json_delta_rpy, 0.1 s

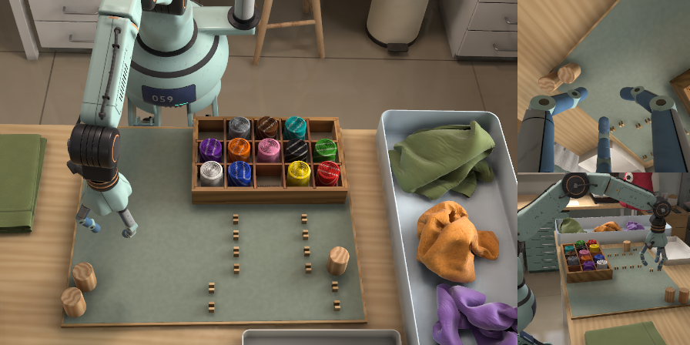R 577 -100 989, 0 0 -100, -30 95 0, 55, tips 0 -35 147, 31 18 147, -31 18 147. Base. Camera 1337 86 2206, -58 8 -81, 7 100 5

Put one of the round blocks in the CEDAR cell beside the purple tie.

{"arm": {"position": {"x": 13.8, "y": -17.8, "z": -5.7}, "rotation": {"roll": -0.2, "pitch": 0.0, "yaw": -1.1}}}
